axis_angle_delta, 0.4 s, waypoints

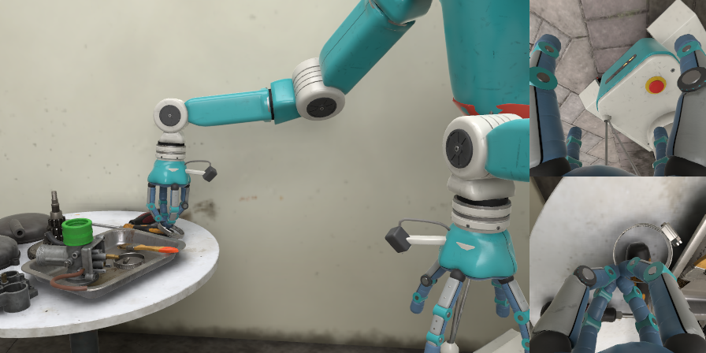R 324 -689 31, 14 6 -99, 97 -20 13, 0, tips 0 -5 123, 10 0 122, 0 5 120, -7 0 123. L 288 -40 67, 0 1 -100, 0 -100 -1, 126, tips 0 73 123, 73 0 123, 0 -73 123, -73 0 123. Camera 831 261 396, -60 -76 -25, -78 62 0

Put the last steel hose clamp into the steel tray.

right position: 0.0 -0.1 1.8; gripper: 0.0; thumb: 0.0 1.3 -0.8; index: -1.8 0.0 -1.2; middle: 0.0 -1.4 -1.0; ring: 1.9 0.0 -1.3
